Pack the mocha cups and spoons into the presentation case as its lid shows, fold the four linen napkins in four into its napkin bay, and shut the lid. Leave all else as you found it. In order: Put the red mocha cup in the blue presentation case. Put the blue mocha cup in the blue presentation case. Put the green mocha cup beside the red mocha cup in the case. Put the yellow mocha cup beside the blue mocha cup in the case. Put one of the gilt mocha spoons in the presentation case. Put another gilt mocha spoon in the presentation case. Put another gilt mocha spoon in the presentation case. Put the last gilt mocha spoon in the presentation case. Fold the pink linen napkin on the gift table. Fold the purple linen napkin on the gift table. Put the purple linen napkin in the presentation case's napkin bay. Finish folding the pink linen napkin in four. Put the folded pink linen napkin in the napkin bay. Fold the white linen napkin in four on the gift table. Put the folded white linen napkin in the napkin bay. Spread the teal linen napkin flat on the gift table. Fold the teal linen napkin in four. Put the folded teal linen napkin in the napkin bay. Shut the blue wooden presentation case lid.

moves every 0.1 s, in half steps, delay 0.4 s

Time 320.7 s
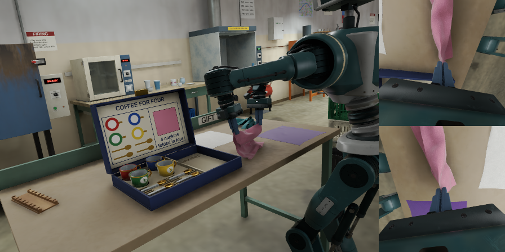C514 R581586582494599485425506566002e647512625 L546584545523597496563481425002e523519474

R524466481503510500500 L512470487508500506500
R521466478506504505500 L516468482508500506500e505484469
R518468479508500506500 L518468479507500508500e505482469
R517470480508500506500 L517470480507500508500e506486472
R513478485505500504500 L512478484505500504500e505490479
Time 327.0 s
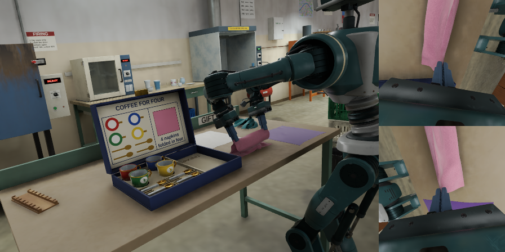C514 R586593580513591461441539571002e647522624 L546593546536591480559461429002e523523484

R509514492502500501500 L507514490502500501500
R502518497503500502500 L502518497505500504500
R496522505505500504500 L498522503506500505500
R493524510506500505500 L491522508505500506500
R490524513510500507500 L488524513507500508500
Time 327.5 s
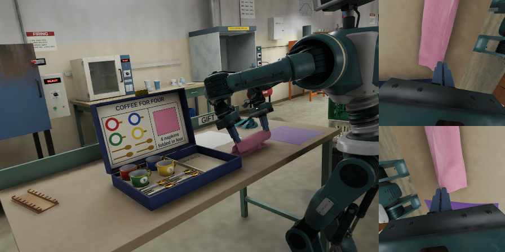C514 R588594578513591461441539571002e648521624 L548594544536591480559461429002e523523482

R487522515508500509500 L487522515510500507500
R485520517508500509500 L487520515510500507500
R487520518511500508500 L485520517510500510500
R487520518513500510500 L485520517512500511500
R485518517514500511500 L485518517513500512500
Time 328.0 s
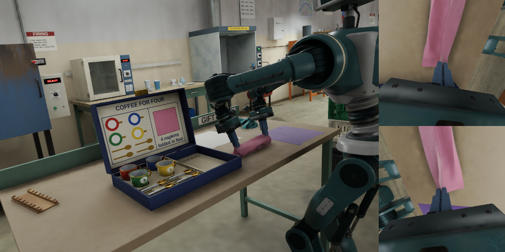C514 R586600579509594467439531573002e647523624 L546600545531594486561468427002e523525482

R485516517513500512500 L485516517513500512500
R487514518512500511500 L485516517512500511500
R489510514510502507500 L489512512510500507500
R494508508506500505500 L492508507506500505500
R498504503
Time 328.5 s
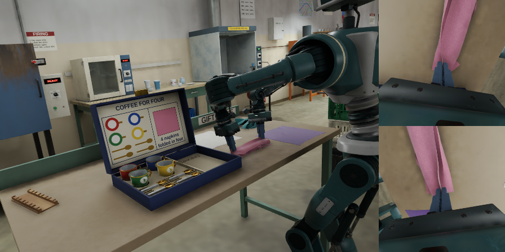C514 R583605584501597477437518575002e647524623 L543605550523597496563482425002e524526481

R500502503502500501500 L499500502502500501500
hold
R500500500 L500500500
R500498500
R500496500 L500496500
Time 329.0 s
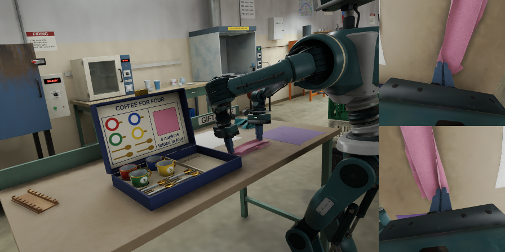C514 R581608586495598482436510576002e647523623 L541607552518598502564490424002e524527481

R500490500 L499492502
R499482502498500499500 L499482502498500499500
R498476503 L498476503
R498474503498500499500 L498472503498500499500
R498472503498500499500 L498470503498500499500
R498470503497500498500 L498470503497500498500
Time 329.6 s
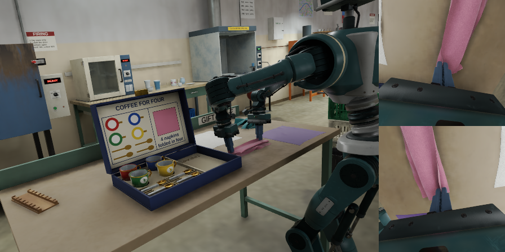C514 R581607586495598483436510576002e647523623 L540607552518598502564490424002e524527480

R498470503 L498472503
R498472503500500497500 L498472503498500499500
R498472503500500497500 L498472503498500499500
R495472504498500499500 L498472503497500498500
R496476505497500498500 L495476506
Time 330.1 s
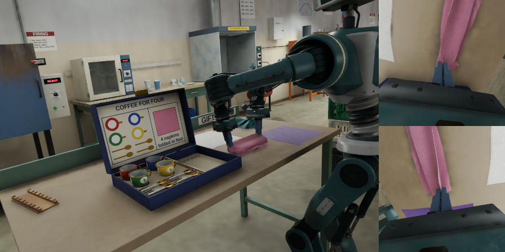C514 R580600587496598481436512576002e647520624 L540599553519598500564488424002e523524481

R493488510495500496500 L493488510497500498500
R489500512495500496500 L489500512495500496500
R487510515494500495500 L485508517494500495500
R485514517494500495500 L484512518494500495500
R486514519495500494500 L484514518494500495500
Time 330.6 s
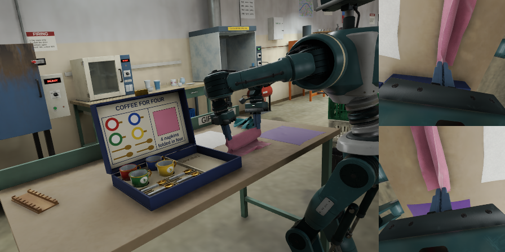C514 R579592588498598479436515576002e647516624 L539592554521598498564485424002e523522481

R484514518494500495500 L485516517495500494500e503502532
R485516517495500496500 L487518515496500495500
R488518516495500496500 L487518515495500496500
R489520514 L488520513
R488522516497500498500 L488520516497500498500
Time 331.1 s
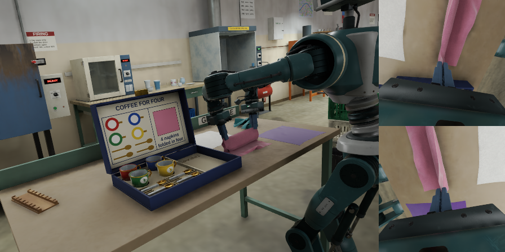C514 R576594592503597474437522575002e644520622 L535594558525597493563478425002e524523489

R488520513497500498500 L488520513497500498500
R489520512497500498500 L489518514497500498500
R492514511 L493514510
R495510506500500497500 L494508505498500499500
R498504503 L496504502
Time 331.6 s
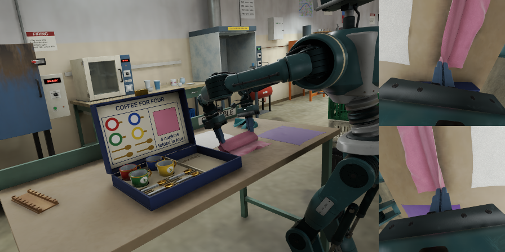C514 R572599596506595470438527574002e640524619 L532599562529595489562473426002e525525496

hold
hold
hold
R501500498
R504502495503500502500 L501502498502500501500
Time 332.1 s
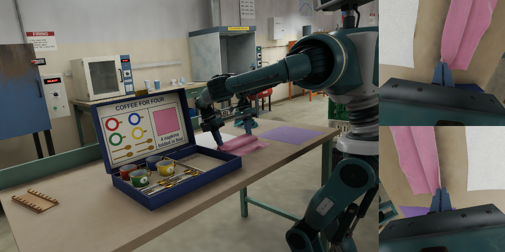C514 R570603598508595468439530573002e637527616 L530602565530594487561471427002e526527501

R507504490506500505500 L502504494504500505500
R508504486505500506500 L504506491507500508500
R509506484507500508500 L506506489510500507500
R509506484508500506500 L506506489508500506500
R510506483510500507500 L508506489510500507500
R511508486511500508500 L508508489510500510500
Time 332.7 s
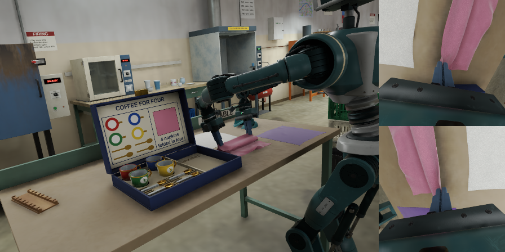C514 R571603598506595471438527574002e639526617 L530603564529595489562473426002e526527499

R511508486511500508500e510484510 L510510487510500510500
R511510486510500510500 L510510487511500508500
R510512487510500510500 L511512488511500508500
R510514490510500507500 L510514487510500507500
R509514492510500507500 L508516489508500509500
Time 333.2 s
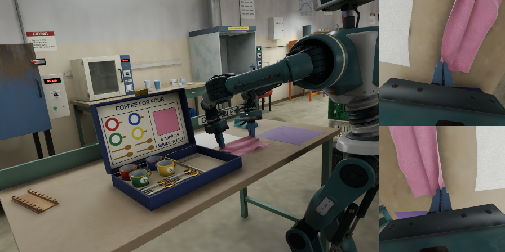C514 R573605593499598478436516575002e643524620 L532605561522598497563484424002e524527491

R507514490510500507500 L507514490507500508500
R505512494506500505500 L505510494506500505500
R504508495503500502500 L504508495505500504500
hold
hold
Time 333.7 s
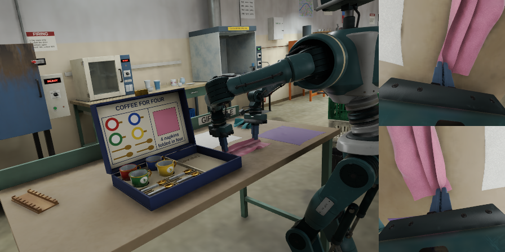C514 R576608590492599487436505576002e645522622 L535608558514599506564496423002e524527484

R502504501500500500500
hold
R500502500
R499496502 L499496502
R498488506498500499500 L498486503498500499500
R494474511497500498500 L495472504497500498500
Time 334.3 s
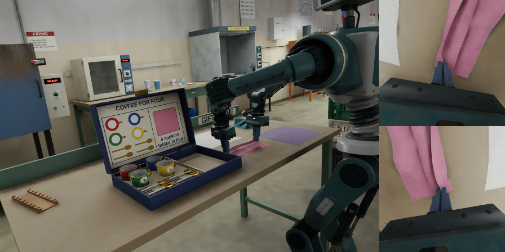C514 R577609589489599490436500576002e645522622 L536609557511599510564500423002e524527481

R491462516495500496500 L494462505495500496500
R490456517495500496500 L491456508495500496500
R491454518497500498500 L490454510495500496500
R489452519 L488452513
R486452519500500497500 L487452515
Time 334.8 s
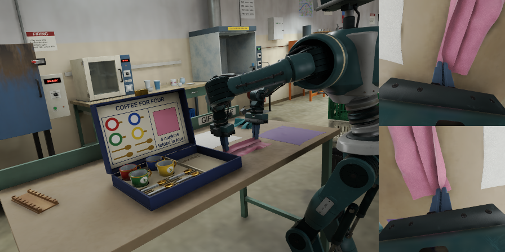C514 R576606590490599489436502576002e645521623 L535605558513599508564498423002e524526482

R486454519 L484452515500500500500
R486454519 L484454515
R486452519 L485454517
R487454518 L485454517
R487452518 L485452517
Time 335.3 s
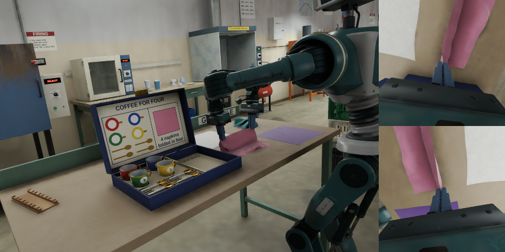C514 R573593595492599486436506576002e646516623 L532593561515599506564495423002e523522484

R488454516 L485452517e499478514
R487452518503500502500 L485452517502500501500e499472512
R488452516 L487452515503500502500e499476504
R489452514505500504500 L488454513505500504500
R490456513505500504500 L489456512504500505500
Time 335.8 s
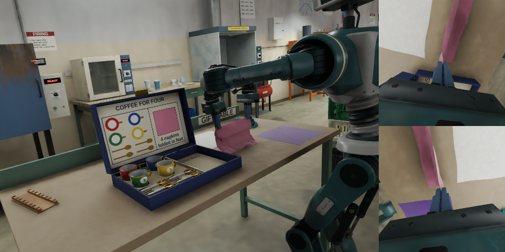C514 R569581600492599486436505576002e645510623 L528581565515599506564495423002e523518487

R494468508505500504500e501474498 L491466508502500504500
R495478506 L495478504
L496490502502500501500
hold
hold
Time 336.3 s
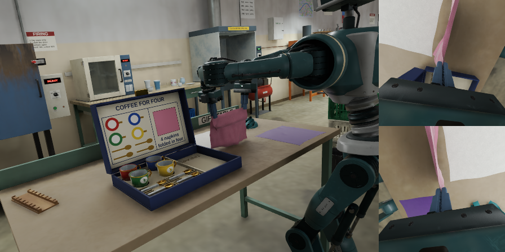C514 R566569604489599490436501577002e645504623 L525568569512599509564499423002e523512489

hold
hold
hold
hold
R502500501
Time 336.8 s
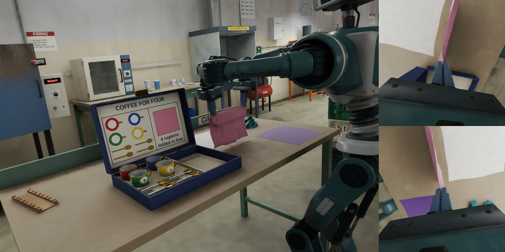C514 R565567604489599490436500577002e645502622 L525566570512599510564500423002e523511489

hold
hold
R503504500 L500506497
R504512498 L501512496
R505522496502500501500 L504520495500500503500
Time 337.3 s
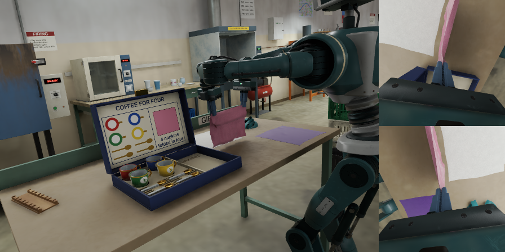C514 R565567604489599490436500576002e645502623 L525567570512599510564500423002e523511489

R506528495503500502500 L505528494502500504500
R508532493504500501500 L507534490503500502500
R509532492504500501500 L507534488503500502500
R511530488503500502500 L509532484503500502500
R513528485505500504500 L512530484502500504500
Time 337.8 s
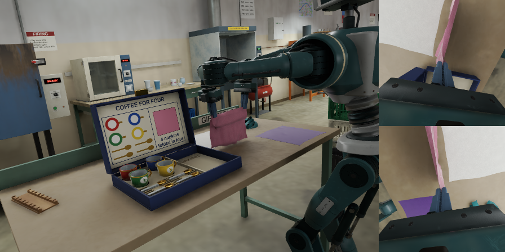C514 R566570604488599491436499576002e645503623 L525569569511599510564501423002e523512488

R516528485505500504500 L513526482502500504500
R517528483503500502500 L514526481505500504500
R516526482503500502500 L515528479505500504500
R516524482505500504500 L515528479
R517524483505502504500 L515526479502498504500
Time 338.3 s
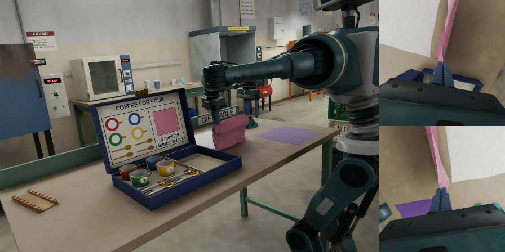C514 R568577600485599494435495576002e646505624 L528577566508599513564505423002e522515484

R519524481503502502500 L517524480504500505500
R519524481505500504500 L515524479505500504500
R519524481506500502500 L517524477505500504500
R517524480505500504500 L517524477504500505500
R518522479506500505500 L517522477505500506500
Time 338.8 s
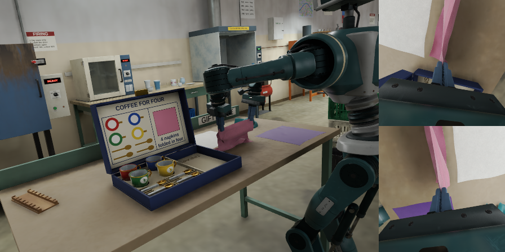C514 R573584595482598497436490576002e648507625 L532584561505598517564509424002e523517478

R520522480506500505500 L517522477506500505500
R520522480505500504500 L517522477505500504500
R520522480505500504500 L517522477504498505500
R520522480508500503500 L519522477504498505500
R518520479508500503500 L518522476505500504500
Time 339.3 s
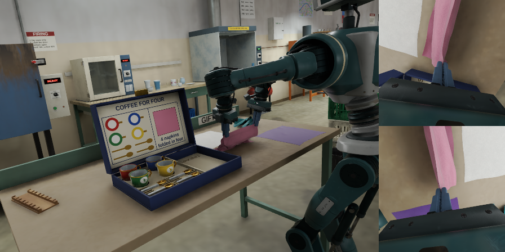C514 R577590590478598502436484576002e649508625 L537590556502598522563516424002e523519472

R518520479505500504500 L518522476505500504500
R520520480503500502500e492506497 L518520476504500505500
R521522478505502504500 L518520476504500505500
R521520478505500504500 L518520476505500504500
R521520478505500504500 L518520476505500504500
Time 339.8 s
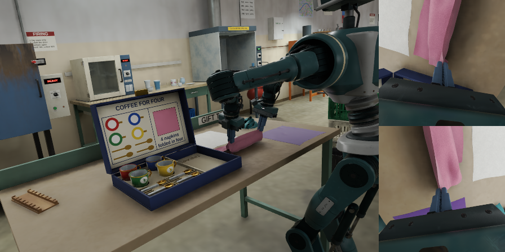C514 R582595584475596507437478574002e648510625 L541595550498597526563521425002e525521466

R520520480506500502500 L518520476504500505500
R519520477506500502500 L518520476
R519518477505500504500 L518520476502500504500
R522518477503500502500 L518520476505500504500
R521518478503500502500 L519518477505500504500
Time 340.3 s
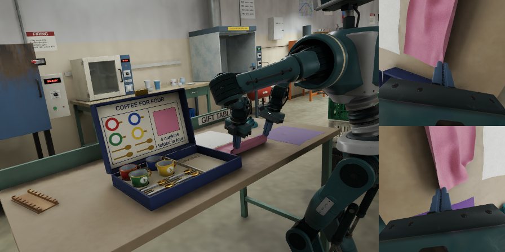C514 R587600579471595510438473574002e647513624 L546600544495595530562527426002e526523460

R518516479503500502500 L518516476
R513512485504502501500 L514512481500498503500
R509508492 L508508489
R506504495 L502504494502500501500
R504502498 L500502497
